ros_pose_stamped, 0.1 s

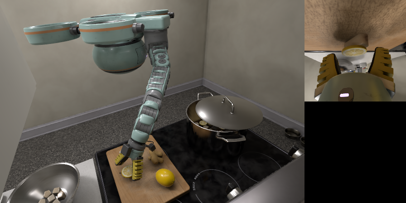R 295 -586 55, -25 -55 -80, 91 -42 -1, 74. Camera 577 -948 605, -33 80 -50, 94 33 -8
pose: {position: {x: 0.2946, y: -0.5861, z: 0.0551}, orientation: {x: 0.797, y: 0.513, z: -0.269, w: 0.170}}
gripper: {position: 0.0745}

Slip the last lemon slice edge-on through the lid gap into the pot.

pose: {position: {x: 0.2953, y: -0.5860, z: 0.0497}, orientation: {x: 0.797, y: 0.514, z: -0.268, w: 0.170}}
gripper: {position: 0.0737}
